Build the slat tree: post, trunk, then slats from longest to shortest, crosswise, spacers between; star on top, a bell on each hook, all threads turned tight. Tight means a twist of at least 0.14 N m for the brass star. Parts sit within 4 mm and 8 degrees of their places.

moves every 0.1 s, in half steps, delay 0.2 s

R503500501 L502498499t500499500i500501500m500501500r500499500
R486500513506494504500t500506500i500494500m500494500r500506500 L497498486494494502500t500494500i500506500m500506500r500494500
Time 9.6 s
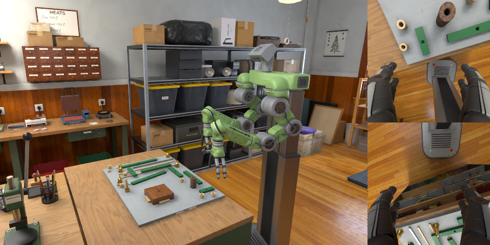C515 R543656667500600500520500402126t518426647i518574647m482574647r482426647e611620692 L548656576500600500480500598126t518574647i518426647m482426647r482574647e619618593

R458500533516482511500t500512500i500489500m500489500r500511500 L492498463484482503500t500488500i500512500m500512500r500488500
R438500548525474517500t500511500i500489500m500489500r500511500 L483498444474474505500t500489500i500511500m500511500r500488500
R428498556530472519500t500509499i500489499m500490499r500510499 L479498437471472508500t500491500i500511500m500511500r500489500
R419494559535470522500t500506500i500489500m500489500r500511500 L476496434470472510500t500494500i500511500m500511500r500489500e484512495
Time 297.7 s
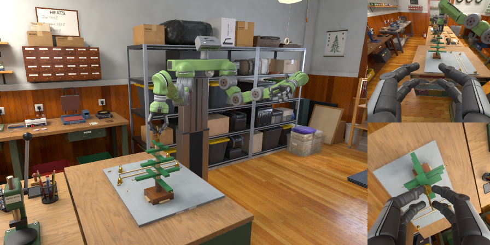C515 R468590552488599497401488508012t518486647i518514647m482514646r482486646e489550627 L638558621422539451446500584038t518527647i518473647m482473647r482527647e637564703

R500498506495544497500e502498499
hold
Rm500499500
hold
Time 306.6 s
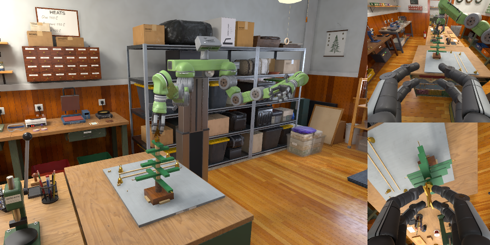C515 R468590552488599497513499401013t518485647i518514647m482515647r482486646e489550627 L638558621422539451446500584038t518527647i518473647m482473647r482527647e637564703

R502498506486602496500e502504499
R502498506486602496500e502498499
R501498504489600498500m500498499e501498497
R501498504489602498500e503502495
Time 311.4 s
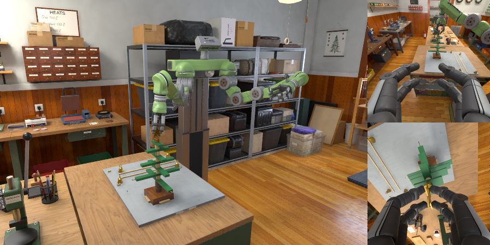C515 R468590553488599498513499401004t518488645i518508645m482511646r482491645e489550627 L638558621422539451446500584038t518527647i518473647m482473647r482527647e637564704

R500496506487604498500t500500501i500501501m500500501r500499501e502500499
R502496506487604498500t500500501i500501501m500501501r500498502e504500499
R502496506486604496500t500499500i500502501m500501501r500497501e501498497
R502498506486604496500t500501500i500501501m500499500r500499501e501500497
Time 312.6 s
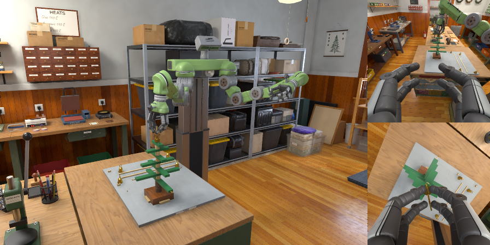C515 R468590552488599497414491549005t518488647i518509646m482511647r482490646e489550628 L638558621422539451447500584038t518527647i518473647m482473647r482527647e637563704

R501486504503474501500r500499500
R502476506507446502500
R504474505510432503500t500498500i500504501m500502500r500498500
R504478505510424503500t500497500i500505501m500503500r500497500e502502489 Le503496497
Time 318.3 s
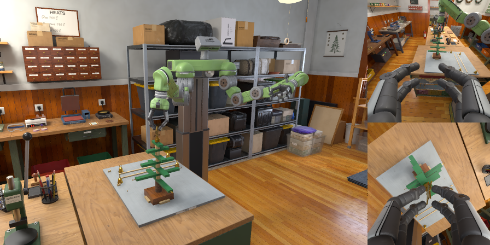C515 R468585553488599497402487484012t518486647i518514647m482514647r482486646e489549626 L638558621422539451446500584038t518527647i518473647m482473647r482527647e636563704

R500498506514390504500
R502498506512390504500e501500497
R502498506513390502500
R502496506513388502500e501496497
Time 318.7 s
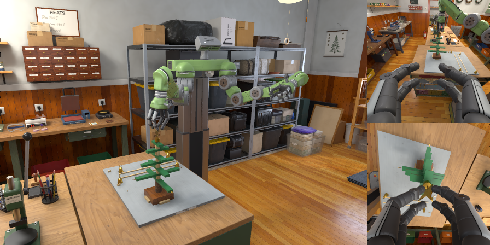C515 R468585553488599497446491417012t518486647i518514647m482514647r482486646e489550626 L638558621422539451446500584038t518527647i518473647m482473647r482527647e636563704

R501498504514390504500e502496499 Le504508494
R501498504514390504500e504494499
R501498504514390504500
R499496504512388504500e501502497
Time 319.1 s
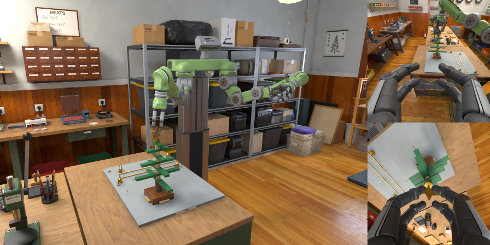C515 R468585553488599498524501403012t518486647i518514647m482514647r482486646e489550626 L638558621422539451446500584038t518527647i518473647m482473647r482527647e637564704

R500500506514388504500
R502496506513390502500e501500496
R502500506511396502500e501498497
R499510504507432502500
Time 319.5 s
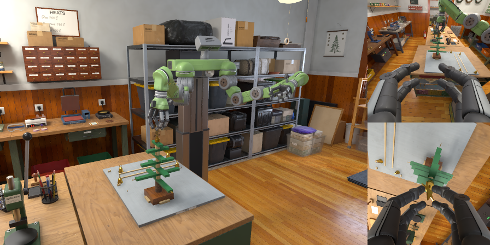C515 R468585553488599497582509444012t518486647i518514647m482514647r482486646e489550626 L638558621422539451447500584038t518527647i518473647m482473647r482527647e637563704

R499520504504470501500
R499520504
R499518504501498502500
R499508504
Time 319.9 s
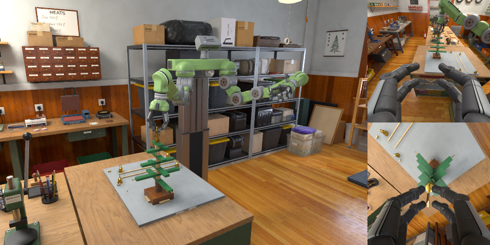C515 R468589553488599498598511483012t518486647i518514647m482514647r482486646e489553626 L638558621422539451446500584038t518527647i518473647m482473647r482527647e637563704

hold
hold
hold
R500498506493542498500
R501498504489584498500
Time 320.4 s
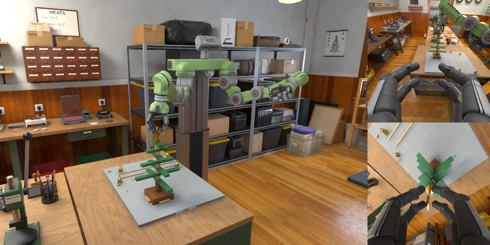C515 R468590553488599498598512483012t518486647i518514647m482514647r482486646e489554626 L638558621422539451447500584038t518527647i518473647m482473647r482527647e637563704

R501498504488602496500
R501498504488602496500e502486499
R499498504487602498500t500501500e501498497
R502498506487602498500e503502497
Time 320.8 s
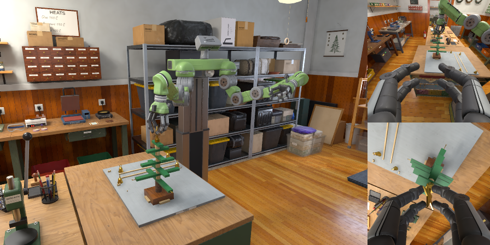C515 R468590552488599498578508438013t518485647i518514647m482515647r482486646e489551627 L638558621422539451446500584038t518527647i518473647m482473647r482527647e637563704

R502496506486604496500e501500497
R501496504486602496500e501500496
R499496504487602498500m500498499e501498496
R500498506489604498500t500502499e503500495
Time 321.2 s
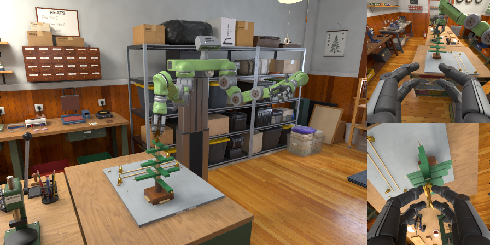C515 R468590553488599497504498400013t518485647i518514647m482515647r482486646e489551627 L638558621422539451447500584038t518527647i518473647m482473647r482527647e637563704

R502498506486604496500m500497499e501500497
R501496504486604496500e501500497
R502496506487602498500e501500497
R502496506487602498500e501498497
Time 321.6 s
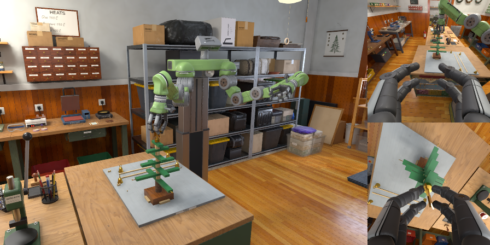C515 R468590552488599497434490425012t518486647i518514647m482515647r482486646e489551627 L638558621422539451446500584038t518527647i518473647m482473647r482527647e637563704

R502498506486602496500e501500497
R501498504486602496500e500500494
R499498504488602496500
R502498506489596498500e501494497 Le503496497
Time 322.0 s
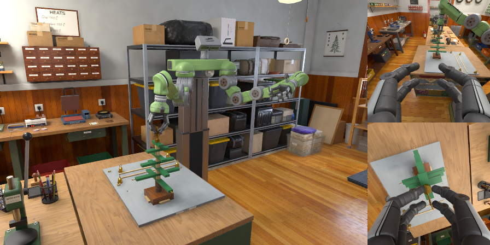C515 R468590552488599497402487483012t518486646i518514647m482514647r482486646e489551627 L638558621422539451447500584038t518527647i518473647m482473647r482527647e637563704

R502498506493562498500
hold
hold
hold
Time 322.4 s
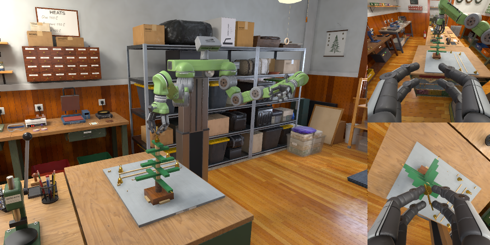C515 R468590553488599498412491547012t518486646i518514647m482514646r482486646e489549627 L638558621422539451447500584038t518527647i518473647m482473647r482527647e637563704

R502486506503472501500t500501500
R502474506505446503500
R504472505507432502500t500500501m500499500e503498490 Le503496497
R504478505510426503500t500499500m500501500e502504489 Le501494497
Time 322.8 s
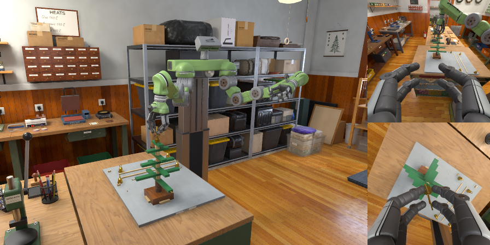C515 R468589553488599498409490540011t518487646i518514647m482513646r482486646e489549627 L638558621422539451446500584038t518527647i518473647m482473647r482527647e637563704

R504486505511410502500t500499500
R501494504511398502500e502504493
R499498504514392504500
R500498506514390504500e501500497
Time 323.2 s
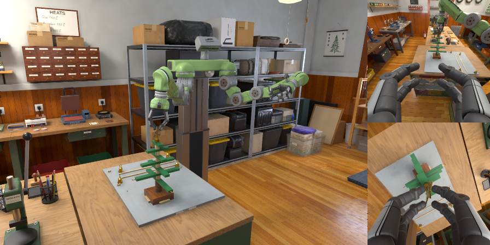C515 R468585553488599497404488473012t518486647i518514647m482513646r482486646e489550626 L638558621422539451446500584038t518527647i518473647m482473647r482527647e636563704

R502498506513388502500e502494499
R502498506513388502500
R502498506514390504500e503502497
R501498504512390504500e504498499
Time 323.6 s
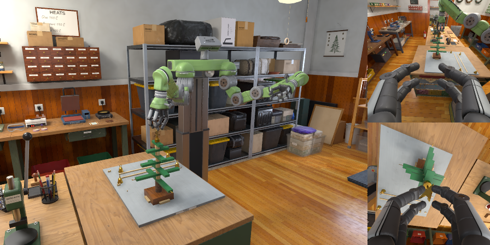C515 R468585553488599497455492411012t518486647i518514647m482514646r482486646e489550626 L638558621422539451447500584038t518527647i518473647m482473647r482527647e636562704

R501498504512390504500
R500500506514390504500e501500497 Le504508494
R502496506514388504500
R501496504514390504500e501496496
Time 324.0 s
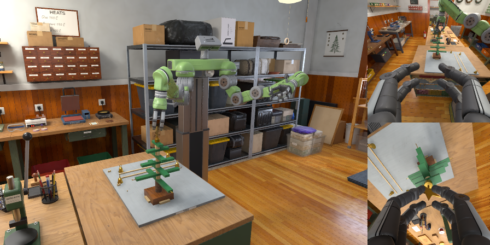C515 R468585553488599497524500403012t518486647i518514647m482514646r482486646e489551626 L638558621422539451446500584038t518527647i518473647m482473647r482527647e636562704

R501498504514390504500e501496496
R500500506513396502500e501500496
R500510506509430501500
R499518504503470501500e501514497
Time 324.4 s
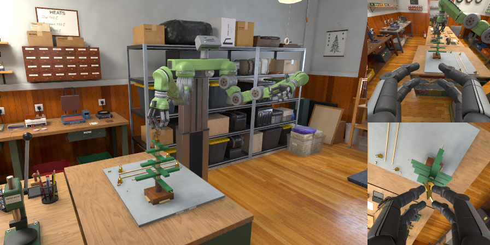C515 R468585552488599497587510452012t518486647i518514647m482514646r482486646e489550626 L638558621422539451447500584038t518527647i518473647m482473647r482527647e637563704

R499522504e502512499
R499516503500498500500e502508499
R499508504e501504497
Re501500497
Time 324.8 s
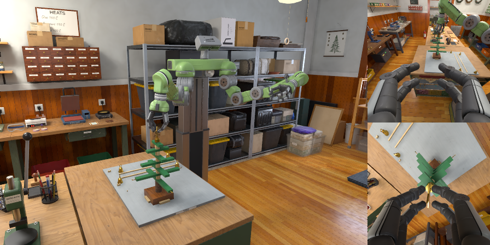C515 R468589553488599497598511483012t518486647i518514647m482514646r482486646e489553626 L638558621422539451447500584038t518527647i518473647m482473647r482527647e637563704

hold
hold
R501498504494544500500
R501498504489586498500
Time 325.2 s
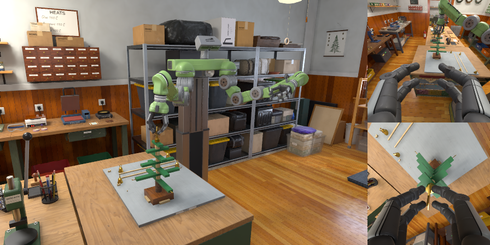C515 R468590553488599498598511483012t518486647i518514647m482514646r482486646e489553626 L638558621422539451446500584038t518527647i518473647m482473647r482527647e637563704

R502498506486602496500e503488501
R500496506486602496500e502498499
R500498506489604498500e501498496
R501498504489604498500m500499500e503496495
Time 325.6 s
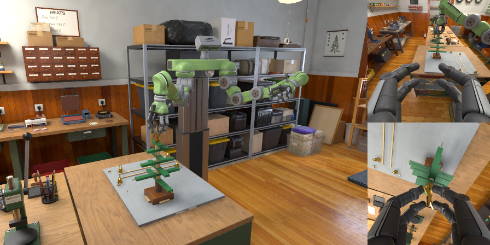C515 R468590553488599497565506424012t518485647i518514647m482515646r482486646e489551627 L638558621422539451447500584038t518527647i518473647m482473647r482527647e637563704

R501498504486604496500e501500496
R501498504486602496500t500501500m500498500e501502497
R502498506487602498500e501500497
R502496506487604498500e503498497
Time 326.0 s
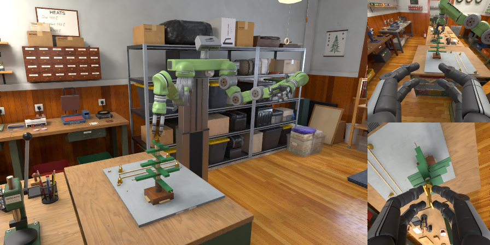C515 R468590552488599497503498400012t518485647i518514647m482515647r482486646e489551627 L638558621422539451446500584038t518527647i518473647m482473647r482527647e637563704

R502498506486604496500e501498496
R499498504486604496500m500497499e501500496
R499498504486604496500e500502494
R502496506487604498500t500502499
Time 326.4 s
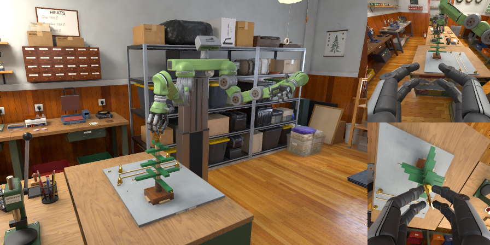C515 R468590552488599497426489433012t518485647i518514647m482515647r482486646e489551627 L638558621422539451446500584038t518527647i518473647m482473647r482527647e637563704

R502496506489604498500e504492501
R501496504486602496500e501502497
R501498504486602496500e501500497
R502498506489596498500e502494499
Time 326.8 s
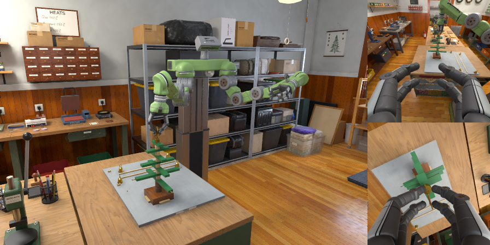C515 R468590553488599498401488495012t518486647i518514647m482514647r482486646e489550627 L638558621422539451446500584038t518527647i518473647m482473647r482527647e637563704

R502498506493562498500
hold
R501498504498504501500
hold
